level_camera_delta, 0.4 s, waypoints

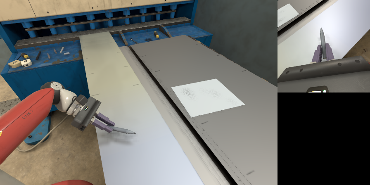R -116 452 319, 79 59 -19, -24 0 -97, 14. Camera 506, -1 67 74, 100 2 0

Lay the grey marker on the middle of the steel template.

R639478558500477499486
